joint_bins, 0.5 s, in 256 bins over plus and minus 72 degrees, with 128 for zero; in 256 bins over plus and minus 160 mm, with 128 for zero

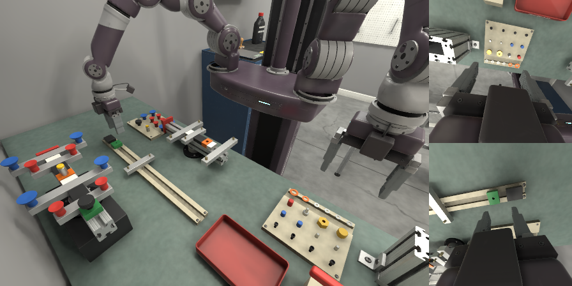R joints 22 44 22 78 1 36 -23, 483 -357 84, -1 1 -100, 1 -100 -1, 48. L joints 35 6 23 114 0 36 -35, 320 370 219, 0 1 -100, 0 -100 -1, 94. Torso joints 739. Base. Camera 710 333 501, -60 -51 -61, -66 75 3

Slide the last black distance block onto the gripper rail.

133 141 123 114 128 134 123 131 128 128 128 128 128 128 128 255 128 128 128 128
